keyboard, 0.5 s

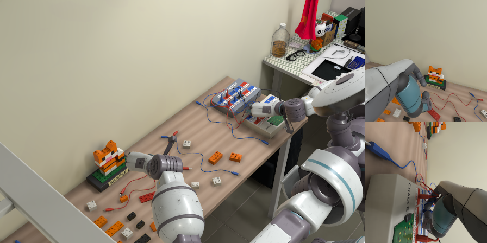R 326 1505 1698, -12 59 80, -99 -13 -5, 0, tips 22 46 133, 27 70 137, 9 56 79. L -149 1283 1152, 12 82 57, 98 0 -21, 6, tips 24 -39 134, 26 -77 136, 8 -54 93. Camera 1560, -1 68 73, 100 1 0

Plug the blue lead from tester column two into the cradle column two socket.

R> d1 f10 s1 L> x1
